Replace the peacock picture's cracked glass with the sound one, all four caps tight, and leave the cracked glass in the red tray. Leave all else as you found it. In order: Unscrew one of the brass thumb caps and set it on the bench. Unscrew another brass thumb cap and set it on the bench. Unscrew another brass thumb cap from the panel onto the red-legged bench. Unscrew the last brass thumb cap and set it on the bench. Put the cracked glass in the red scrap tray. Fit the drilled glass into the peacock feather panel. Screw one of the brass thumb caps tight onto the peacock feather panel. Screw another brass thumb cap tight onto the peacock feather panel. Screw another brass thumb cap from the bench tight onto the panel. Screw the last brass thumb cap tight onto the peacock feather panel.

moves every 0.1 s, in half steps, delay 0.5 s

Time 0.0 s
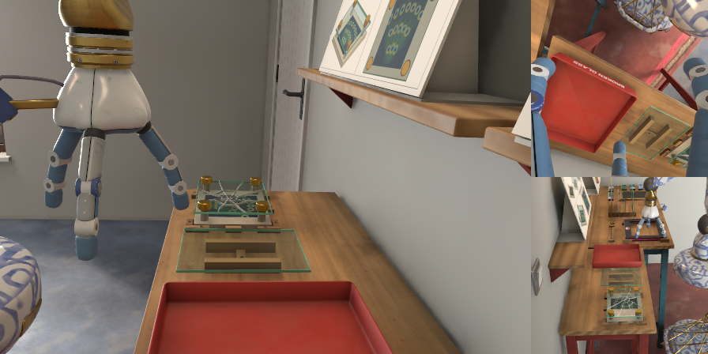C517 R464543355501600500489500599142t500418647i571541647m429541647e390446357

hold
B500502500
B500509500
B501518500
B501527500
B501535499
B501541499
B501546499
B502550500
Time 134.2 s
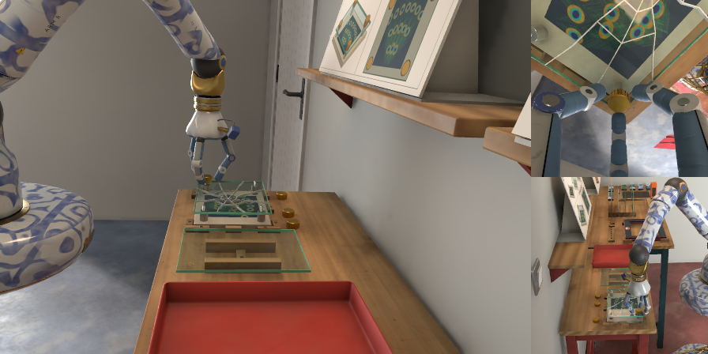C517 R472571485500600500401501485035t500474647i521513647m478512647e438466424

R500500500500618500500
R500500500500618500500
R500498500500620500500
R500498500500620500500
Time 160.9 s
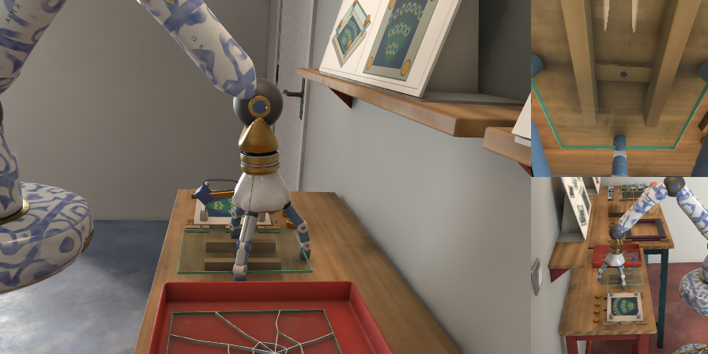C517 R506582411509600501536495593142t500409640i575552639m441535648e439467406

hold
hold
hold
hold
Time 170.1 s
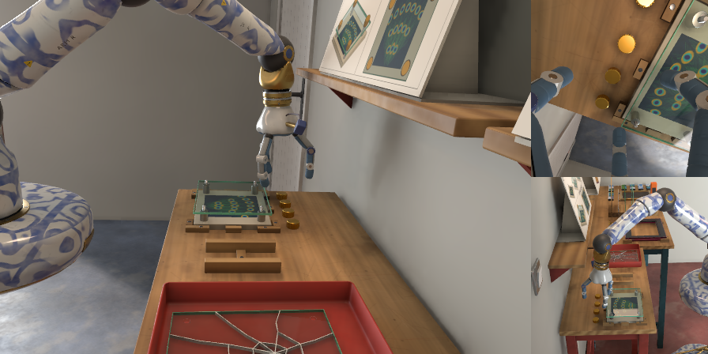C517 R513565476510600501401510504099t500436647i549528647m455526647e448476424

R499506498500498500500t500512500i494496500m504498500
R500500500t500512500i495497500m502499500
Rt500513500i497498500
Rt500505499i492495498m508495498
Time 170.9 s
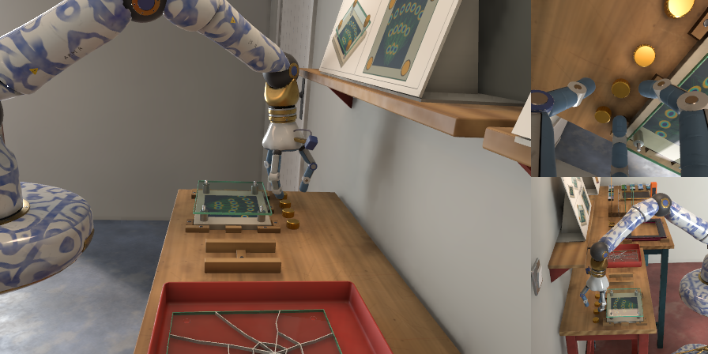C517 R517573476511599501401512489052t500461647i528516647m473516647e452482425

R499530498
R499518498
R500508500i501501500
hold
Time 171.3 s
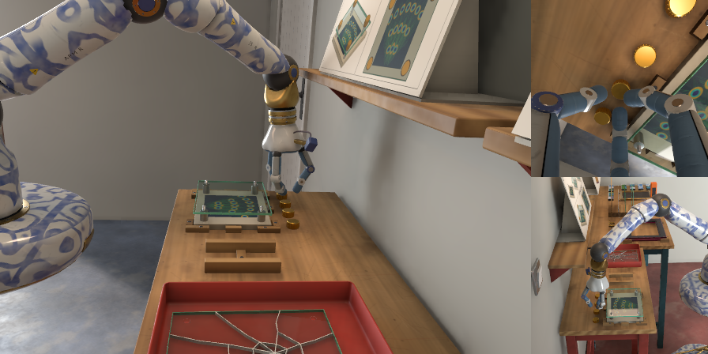C517 R517575476511599501401512489023t500475645i515508643m486509643e453482425

hold
Rt500501500
Rt500506500i496498500m504498500
R500500500500498500500
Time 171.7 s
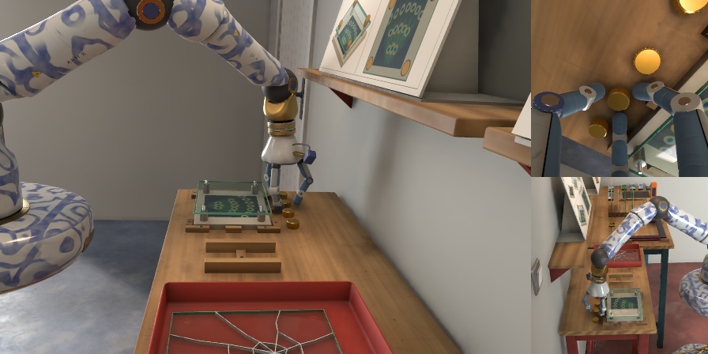C517 R517581476511599501401511489036t500473647i522513647m478513646e454485426

Rt500506500i496498500m504497500
R500500500500500500500t500506500i496497500m504497500
Rt500506500i496497500m504497500
Rt500506500i496497500m504498500
Rt500501499i499500500m504498500
R500498500t500506496i492496496m507496496
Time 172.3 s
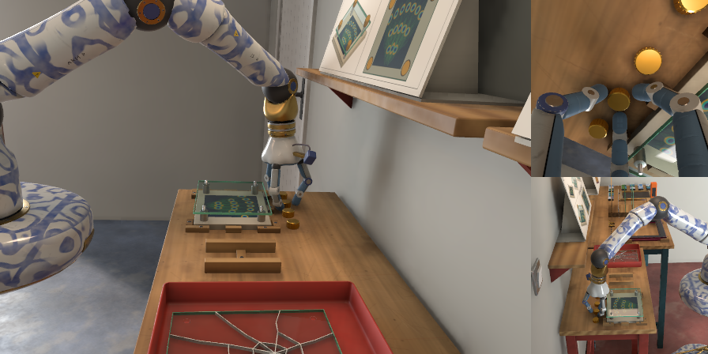C517 R517581476511599501401512489033t500476647i521512647m479513646e454485426

R500484500t500512494i485491492m514491492
R497464499500498500500t500517491i479488487m520488487
R493434500497484499500m519489488
R482416502496466501500
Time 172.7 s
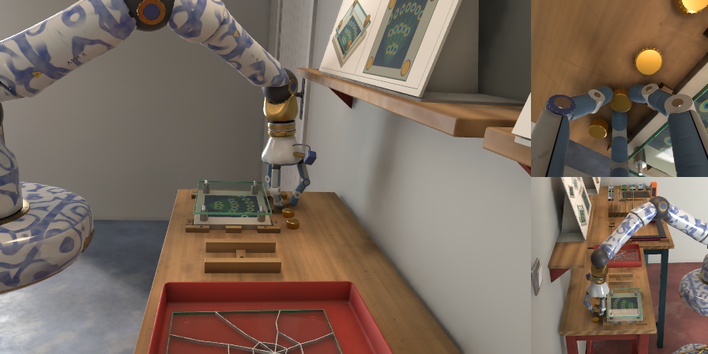C517 R517581476511599501401512489022t500483648i517510647m483510647e454485426

R445436510497454502500
R405470515498446504500t500515493
R383492520498444504500
R379498520499442506500
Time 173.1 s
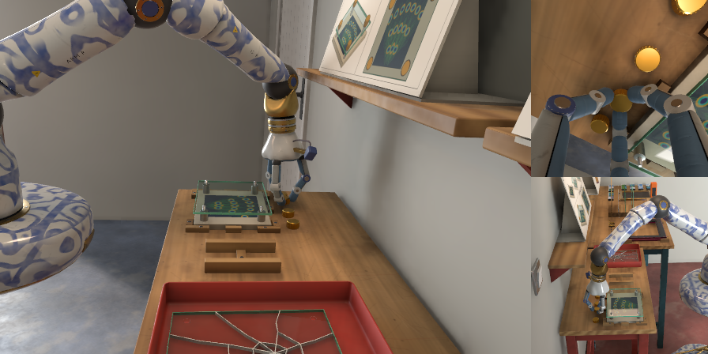C517 R516577476511599501401512488019t500484646i516509646m485509646e453483425

R379500520499442506500
R385504519499444506500e477480477
R407516516501452504500e503504472
R437528510501460504500e524520472
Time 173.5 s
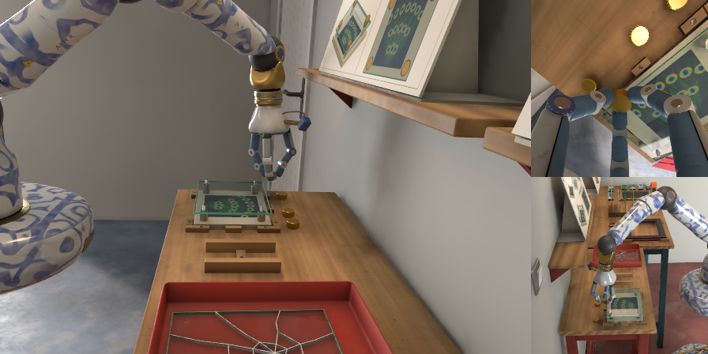C517 R505565478510599502410510458018t500485646i516509646m485509646e446474422

R467522505501476504500e523520484
R489508502e510510493
Re503504498
hold
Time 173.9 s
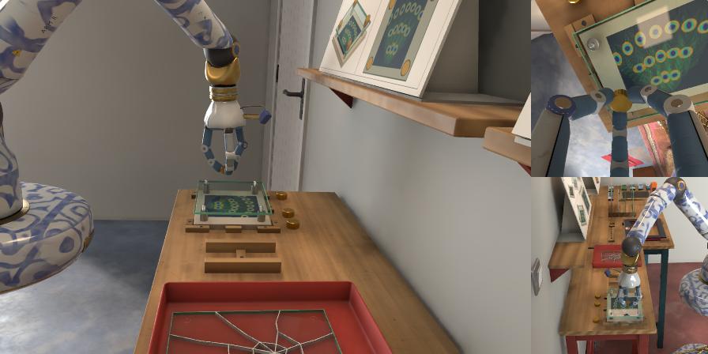C517 R480565483507600504434508425018t500485646i516509646m485509646e439466418

R500500500
R498504501
R498508501
R500508500
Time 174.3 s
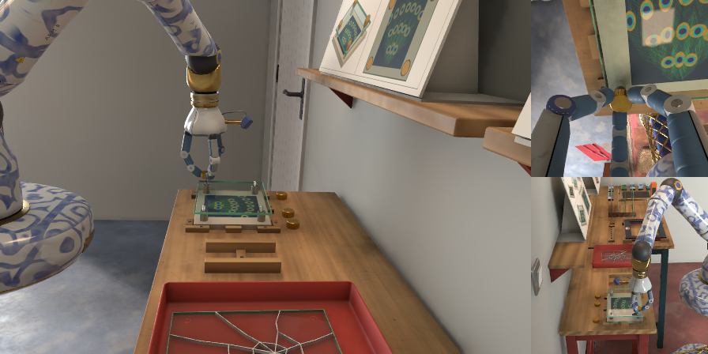C517 R472569485504600505449507414018t500485646i516509646m485509646e442469414

R500508500
R499506498
R499504498500504500500
R499502498500528500500
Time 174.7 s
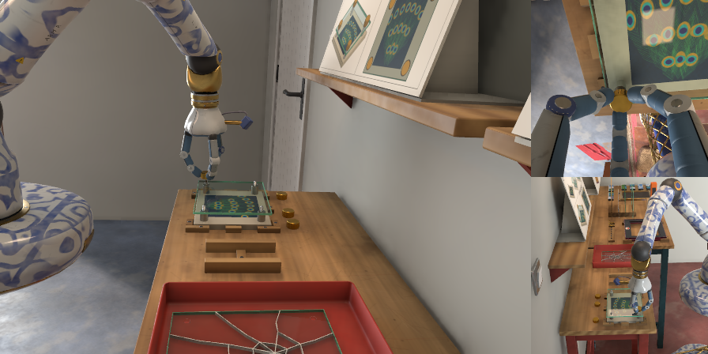C517 R472569485504600506449507414018t500485646i516509646m485509646e442469414

R499500498500556500500
R500500500500586500500
R499500498500608500500
R499500498498618501500
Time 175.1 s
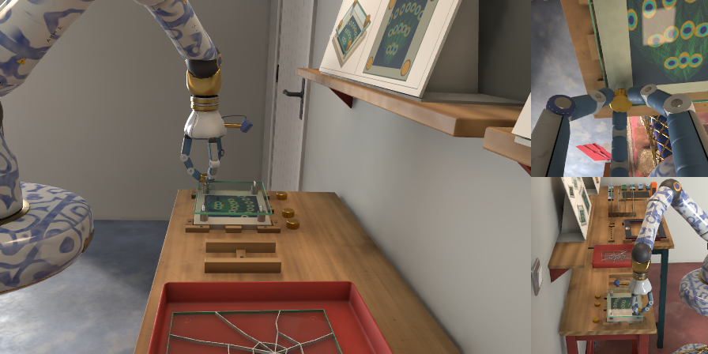C517 R472571485504600506449507414018t500484646i516509646m485509646e443470415

R500500500499618503500
R500500500499618503500
R499500498499618503500
R499500498501618504500
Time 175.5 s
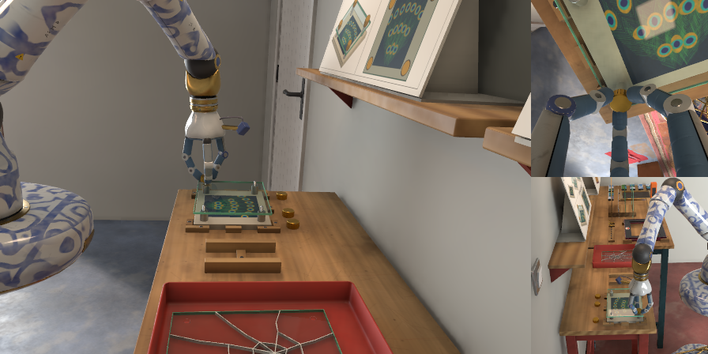C517 R472571485505600504422507438018t500484646i516508646m485509646e440467418

R499500498502616503500
R499500498501616502500
R498500501503616501500
R498500501503618501500m518488489
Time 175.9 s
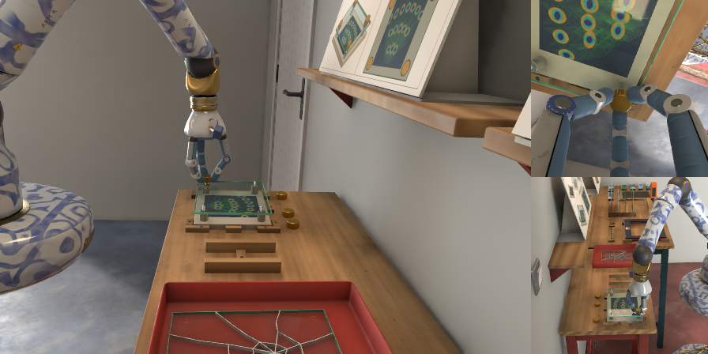C517 R472571485506600500402506520018t500484646i516508646m485509646e434464426

R498500501503618501500
R498500501503616501500
R500500500503616498500
R501500502502618499500
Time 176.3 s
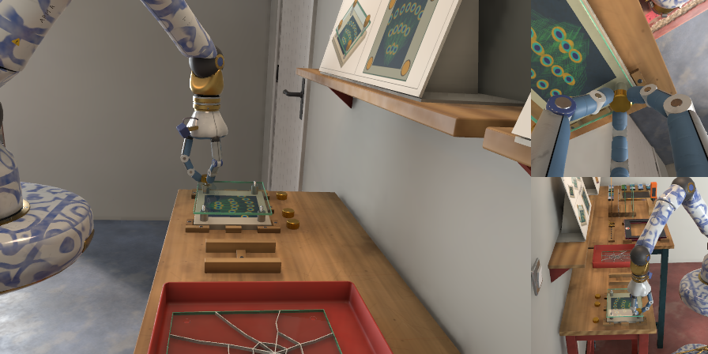C517 R472571484502600498451503587018t500484646i516509646m485509646e431462432

R501500502502618499500
R501500502500616500500
R500500500500618500500
R500500500502618499500
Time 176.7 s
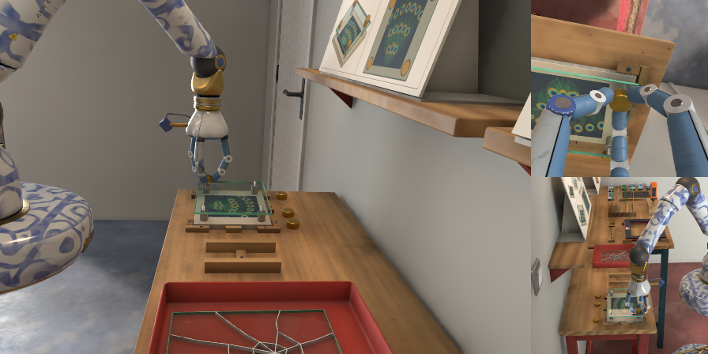C517 R471571484501600499534500594018t500484646i516509646m484509646e427461436

R502500499501616497500
R502500499500616500500
R502500499500618500500
R502500499500618500500
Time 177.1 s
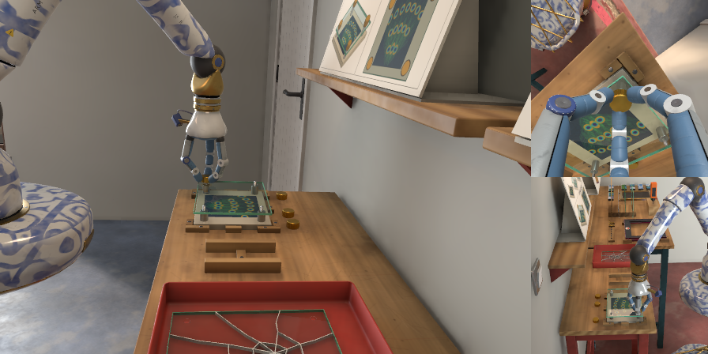C517 R471571485501600500593500536018t500484646i516509646m485509646e423460440

R501500497499618498500
R499500498499616498500
R499500498500616500500
R501500497498616501500
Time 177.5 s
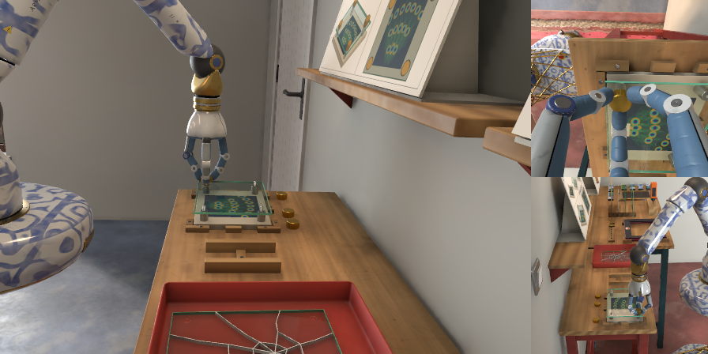C517 R471571485500600500588500452018t500484646i516509646m485509646e420460444

R499500498498618501500
R498500497498618501500
R498500497500610500500
R499500498499570498500
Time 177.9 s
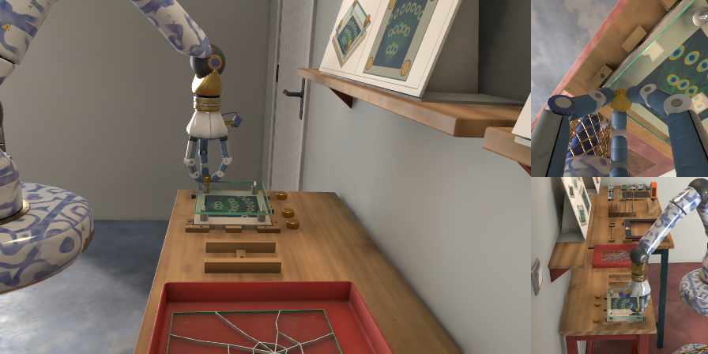C517 R471571485501600501521500402018t500484646i516509646m485509646e417460449

Re490504514
hold
hold
Rt500512494i485492492m514491492
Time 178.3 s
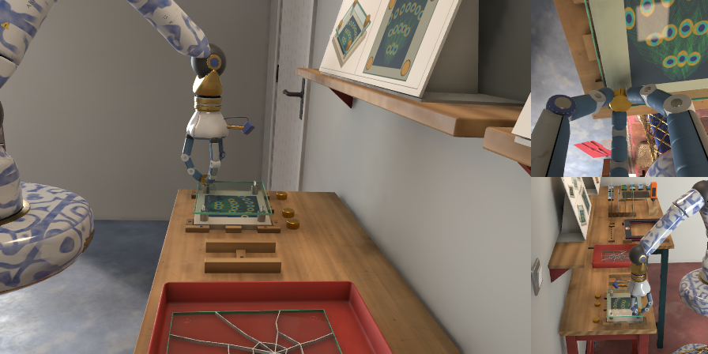C517 R472571485500600501439501420018t500484646i516508646m485508646e413461453

Rt500504498i495497498m505497498e497502507
R498498497498498501500t500499500i501500500m499500500
R498498497498494501500t500499500i501501500m499501500e496502508
R499500498500472500500t500499500i501501500m499501500e498502501
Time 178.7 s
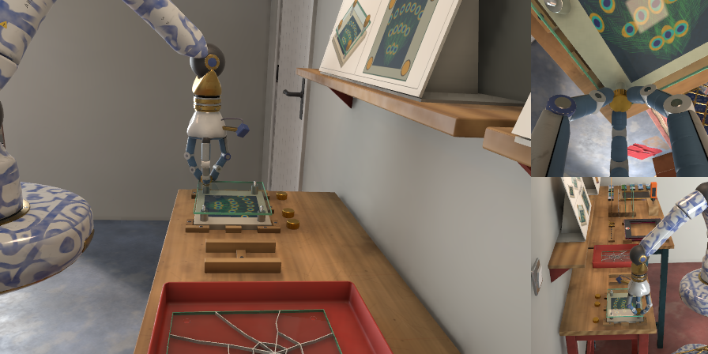C517 R472572485501600501418502443018t500484646i516509646m485508646e411461456

R499500498500444500500t500499500i502502500m499501500
R499500498500414500500t500494500i505503500m496503500
R500498500500394500500t500493499i505503500m495503500
R500498500500386500500t500494499i503502500m496503500
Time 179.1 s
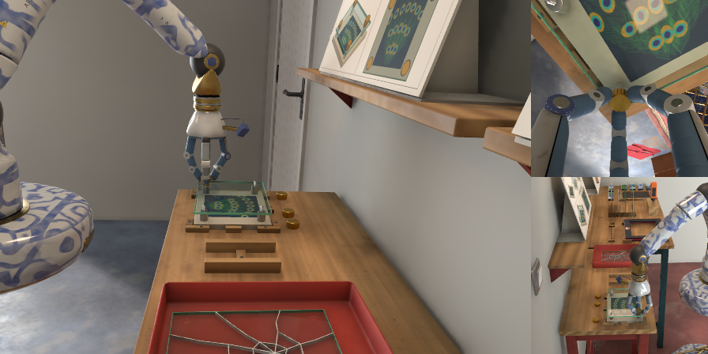C517 R471571485501600500419501442021t500482647i517509646m483509646e411462457

R500500500500382500500t500498499m498501500
R500500500498380501500m500501500
R500500500498382501500t500501500
R500498500500382500500
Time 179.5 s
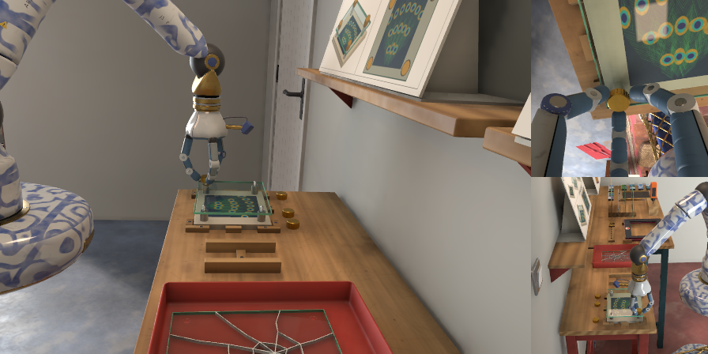C517 R471571485501600500446501416026t500479647i519511646m481510646e411461455

R500498500501382502500
R500500500501382502500
R500500500500382500500
R502500499500382500500
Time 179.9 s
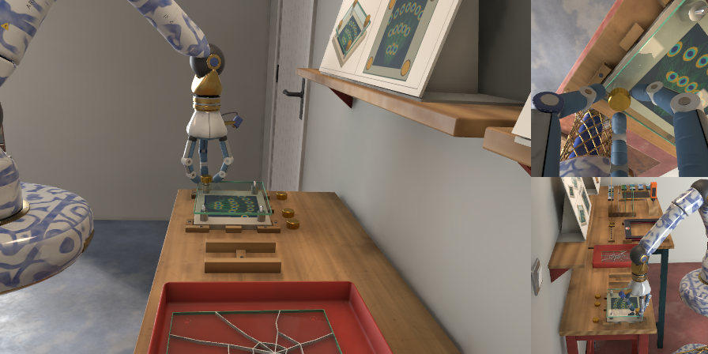C517 R471571485501600500538499408035t500474646i522512646m478513646e415460451

R500500500500382500500
R500500500500382500500
R500498500500382500500
R500500500498382501500
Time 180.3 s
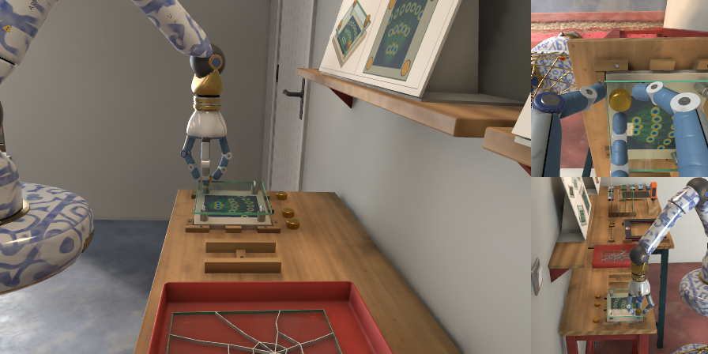C517 R471571485501600500595499469034t500475646i522513646m478513646e418460446

R500500500498380501500
R500500500501380502500
R499500498501382502500
R500500500500384500500
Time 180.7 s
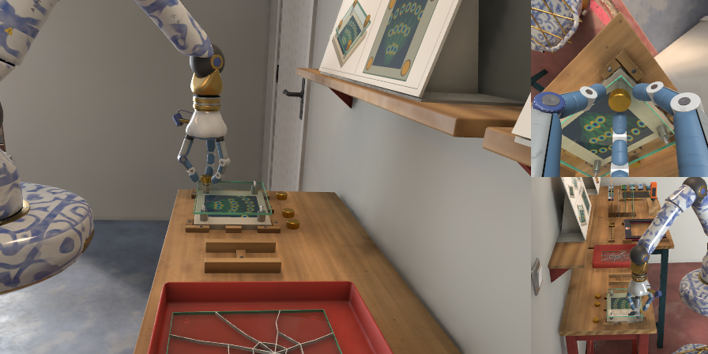C517 R471571485501600500585499552034t500475646i522513646m478513646e422460442

R500500500500382500500
R500500500500380500500
R500500500500380500500
R500500500500382500500
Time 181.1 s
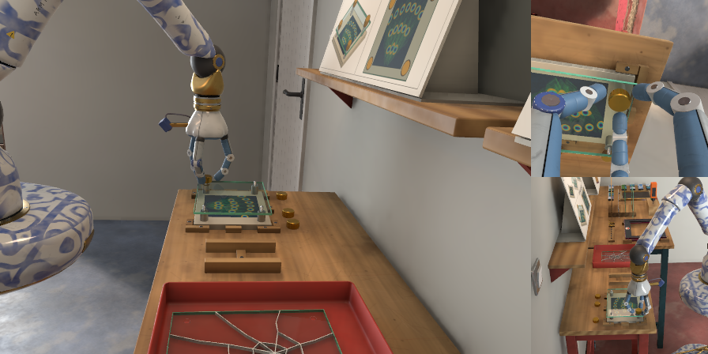C517 R471571485501600500515500599034t500475646i522513646m478513646e425460437

R500500500500384500500
R500500500500382500500
R500500500500382500500
R500500500500382500500
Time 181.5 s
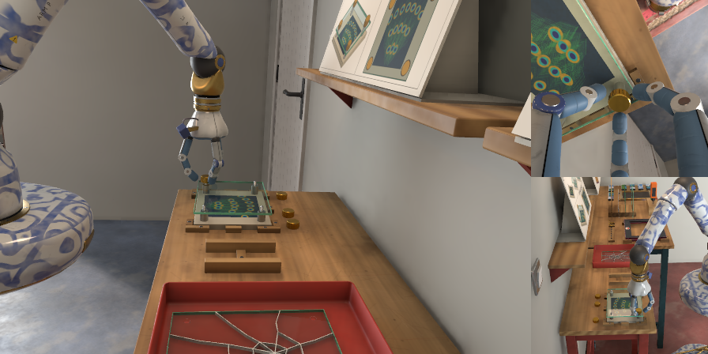C517 R472571485501600500434501575034t500475646i522513646m478513646e429462433

R499500498500382500500e531520467
R499498498500380500500
R500500500501390502500e539530462
R500500500500432500500e532526472
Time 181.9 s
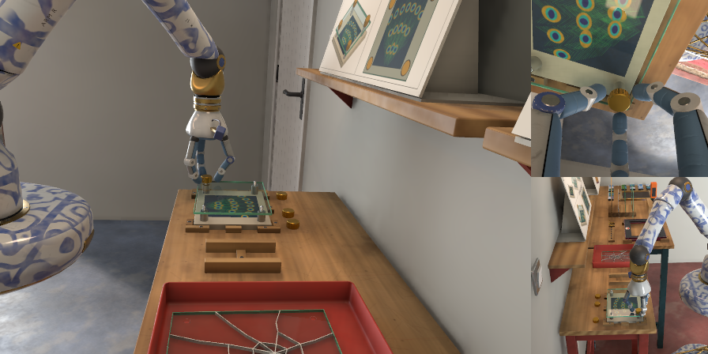C517 R471572485501600500400501498034t500475646i522513646m478513646e434464428

R500500500500474500500
hold
hold
R502500499500502500500t500502500i498499500m502499500
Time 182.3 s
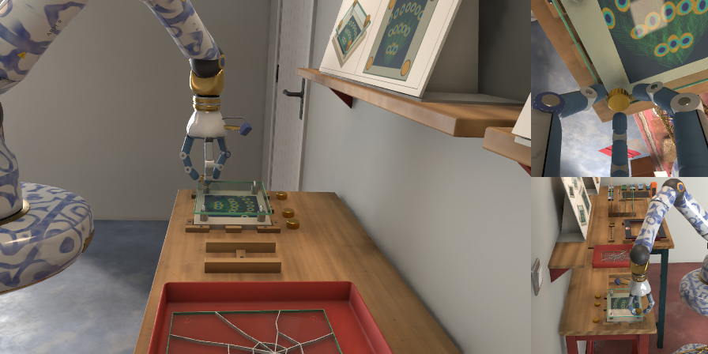C517 R471571485501600500437501422034t500475646i522513646m478513646e440468421

Rt500504500i496498500m504497500e506508494
R500500500500502500500
Rt500504500i496498500m504497500e511510491
R498500501500502500500t500504500i496498500m504498500
R500502500500506500500t500504500i496498500m504498500
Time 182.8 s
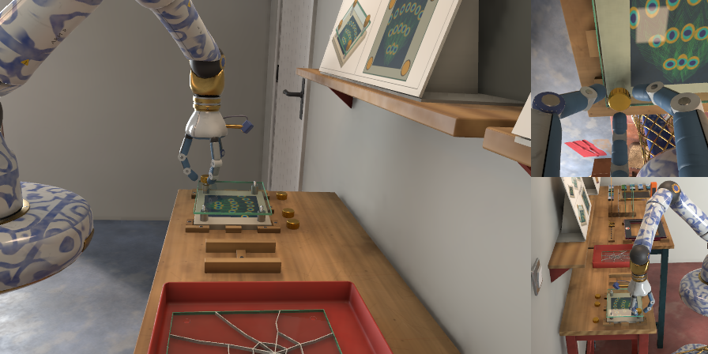C517 R471572485501600500454500411034t500475646i522513646m478513646e444471418

R500500500500528500500t500504500i496498500m504498500
R500500500500554500500t500501500i499499500m501499500
R500500500500584500500t500506497i491495495m508495495
R500502500500606500500t500512494i484491491m516490491
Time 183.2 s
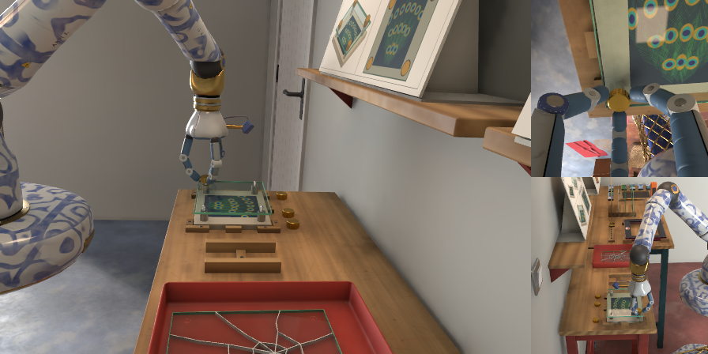C517 R471572485501600500454500411026t500479646i518511646m482510646e445473416

R500500500500618500500t500516492i479489487m519488487
R500498500500618500500i480490488m519488488
R500500500500620500500m518489489
R500498500500620500500i481490489
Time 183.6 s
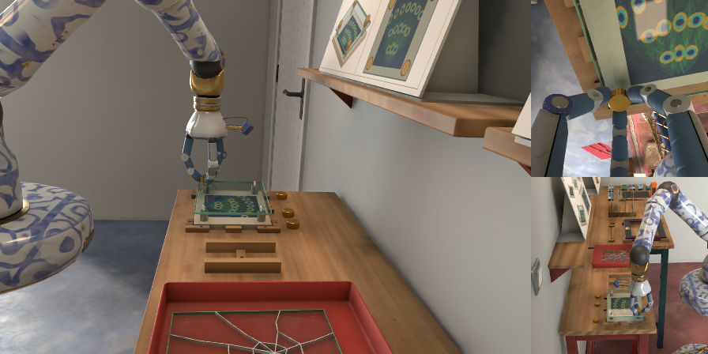C517 R471572485501600500437501423021t500481647i517509647m484510647e444471417

R499498498500620500500
R499498498500618500500
R499498498500618500500
R500500500500618500500
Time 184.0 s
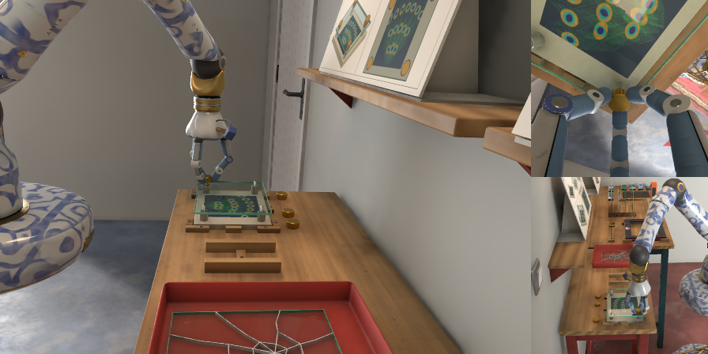C517 R471572485501600500400501493018t500482646i515508646m486508646e439467423

R499498498500620500500
R499498498498620501500
R499500498498620501500
R500498500500620500500
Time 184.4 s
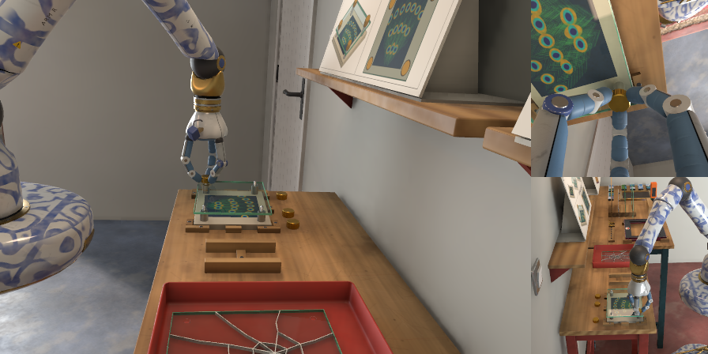C517 R472572485501600501431500572018t500482646i515508646m485508646e433463429

R499498498500618500500
R499500498500618500500
R500498500500620500500
R500498500500620500500
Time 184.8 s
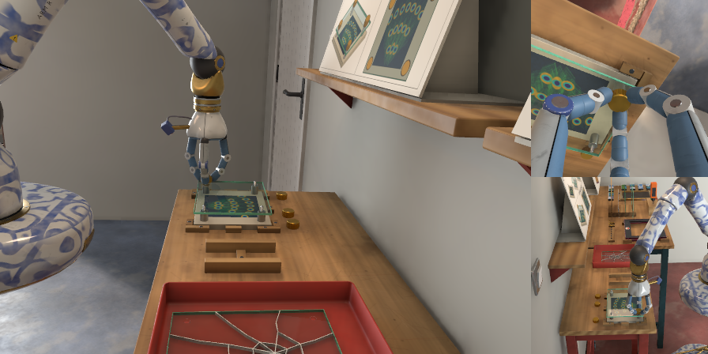C517 R472572485501600500511500599018t500483646i515509646m485509646e429461434

R500498500500618500500
R500498500499618498500
R500498500499620498500
R500498500500618500500
